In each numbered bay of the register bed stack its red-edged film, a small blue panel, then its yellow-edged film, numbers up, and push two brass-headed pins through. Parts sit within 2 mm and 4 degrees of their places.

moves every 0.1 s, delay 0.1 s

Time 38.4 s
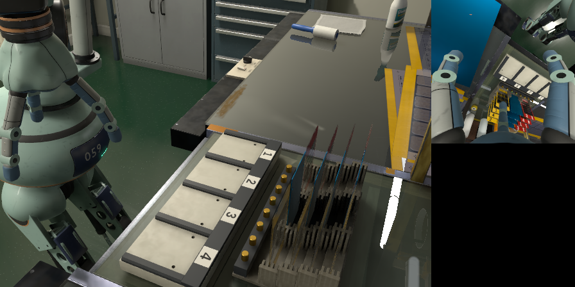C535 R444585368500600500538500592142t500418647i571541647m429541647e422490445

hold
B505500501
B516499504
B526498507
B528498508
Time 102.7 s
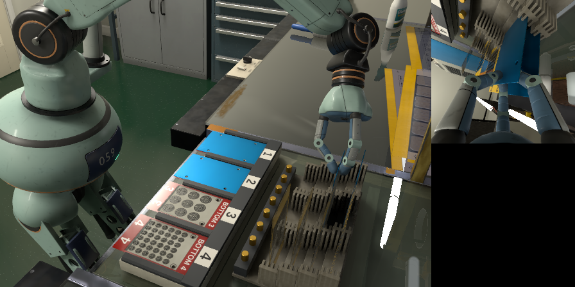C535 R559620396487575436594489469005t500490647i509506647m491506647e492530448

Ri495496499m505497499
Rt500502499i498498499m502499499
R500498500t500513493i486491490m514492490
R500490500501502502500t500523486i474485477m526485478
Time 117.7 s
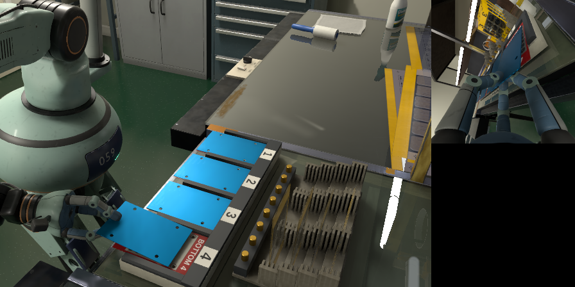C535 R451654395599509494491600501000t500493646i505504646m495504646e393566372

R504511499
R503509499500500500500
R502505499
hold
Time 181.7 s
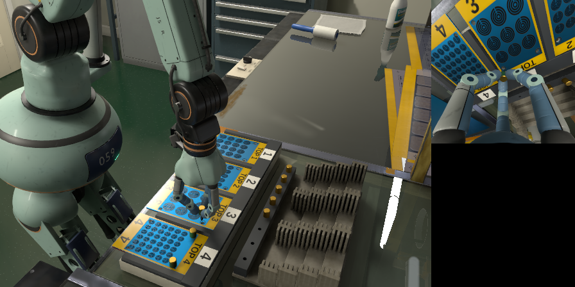C535 R494648398501600503600499510009t500488646i511507647m490506646e464510425

R500509500
R499510500
R499511500i487492492m513495493
R500509500
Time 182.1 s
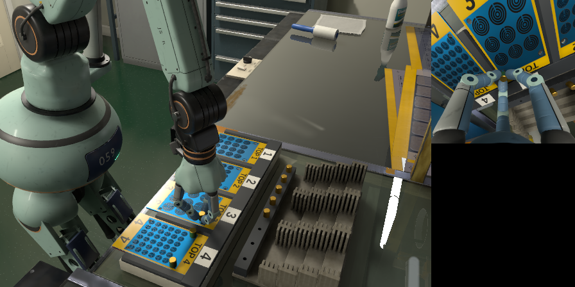C535 R494653398501600503600498510009t500488646i511507646m490506646e466512423

R500506500
hold
hold
R500500500t500505498i493496497m507498497
R500499500t500499500i499500500m501500500
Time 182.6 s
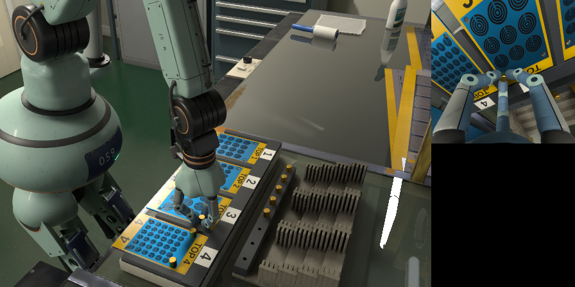C535 R494654398501600503599498510009t500488646i511506646m490506646e467513422

Rt500498500i502501500m498501500
R500498500t500496500i503502500m496502500
R501493500500502500500t500492500i507504499m492505499
R503486500499505500500t500492500
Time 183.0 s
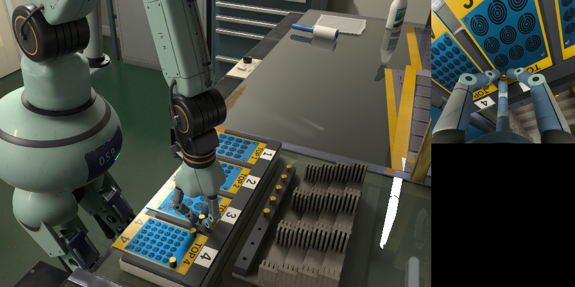C535 R494652398501600503600498509017t500483646i515508647m486508646e466512423

R514485503499510500500t500495500
R528488506500515501500
R544493508500518501500
R555497510499520501500m500500501
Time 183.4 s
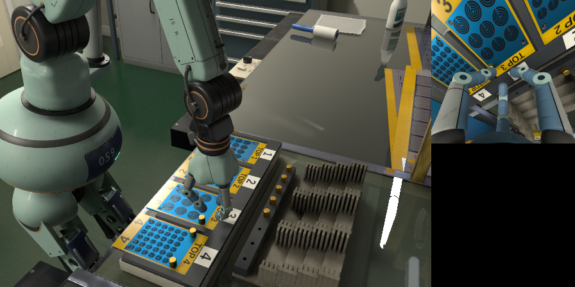C535 R509647400500600501599500484028t500478646i519511646m481511646e469512427

R554501510499519501500
R546503509499517500500
R533504506499514500500
R519503504500511500500
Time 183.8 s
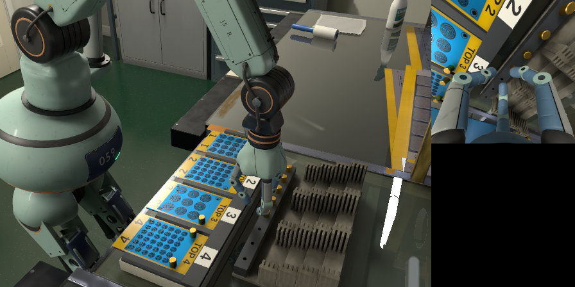C535 R526648403499600500593501463028t500478646i519511646m481511647e478519430

R509502502500506499500
hold
hold
hold
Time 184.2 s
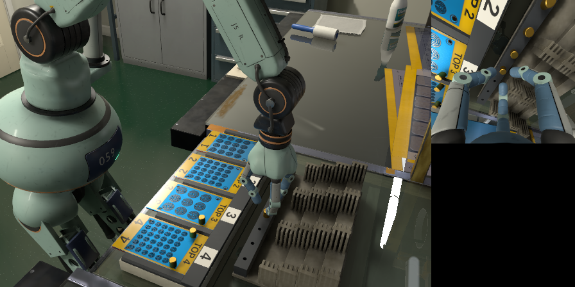C535 R528648404499600500591500458028t500478646i519511646m481511647e479520430

R499509499t500504501i497498501m505497500
R499517499
R499516499t500504500i496498500m505497499
R499510500t500506500i495497500m505497500
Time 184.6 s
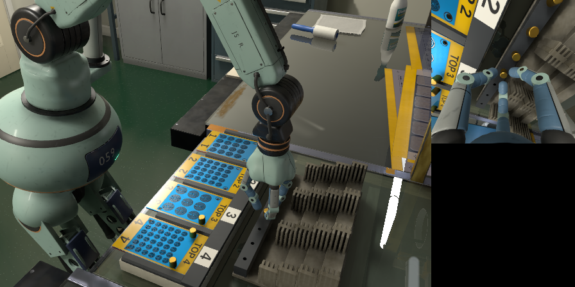C535 R528654403499600500591500458021t500482647i517510647m485509647e481523429

Rt500506500i495497500m505497500
R500501500500499500500t500505500i495497500
Rt500506500i495497500m505497500
R500499500t500502499i498499499m502499499
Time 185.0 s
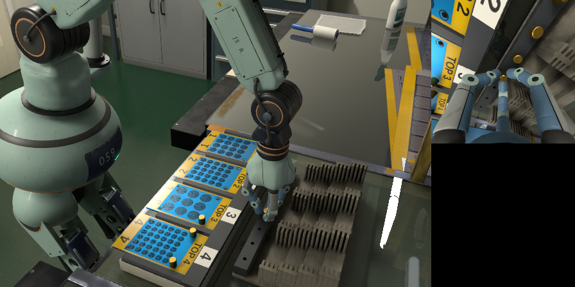C535 R528655403500600500591500459011t500487647i513507648m489506648e482523429

R500492500t500505497i493496496m507496496
R499484501500501500500t500508495i488494493m512494493
R496479502500506500500t500510495i486492492m514492492
R490479505501511500500m513493492
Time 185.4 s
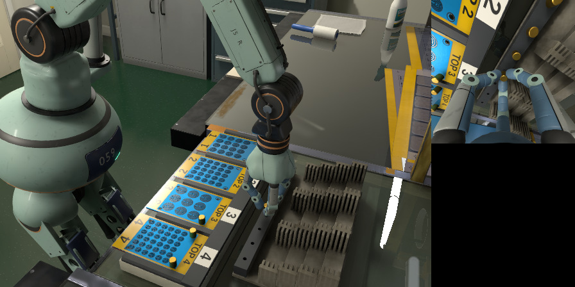C535 R527649404500600500590500456009t500488646i512507647m490506647e479519430

R476482511501517500500
R462487518500521500500
R456493521500522500500
R457499521500520500500
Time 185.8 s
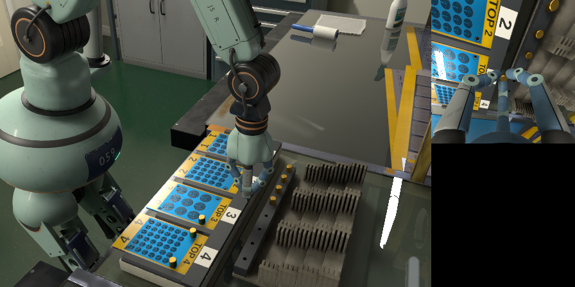C535 R513643411500600500573500432009t500488646i512507647m490505647e470509434

R467503516500517501500
R479505510501513501500
R490506505501508501500
R497506501
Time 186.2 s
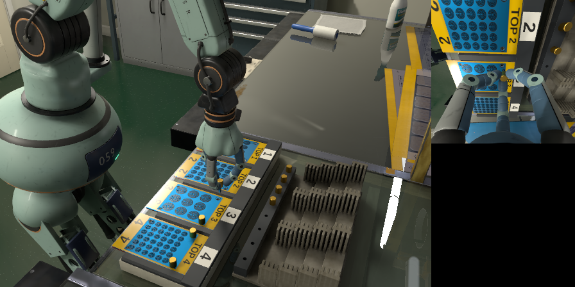C535 R502645416500600500558500419009t500488646i512507647m490505647e467506436

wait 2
R500500500
hold
R500501500
R500503500499500500500
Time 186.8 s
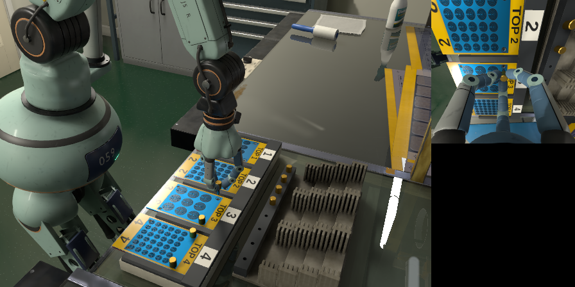C535 R502646416499600500558501419009t500488646i512507647m490505647e467507435

R500505500
R500507501499500499500
R500508500
R500509500
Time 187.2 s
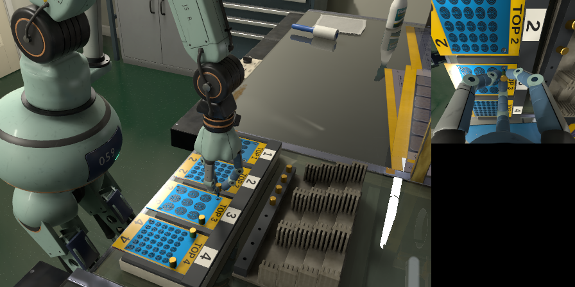C535 R502648416500600499558499419009t500488646i512507647m490505647e469508435

R500511500
R500511500
R500509500
R500505500
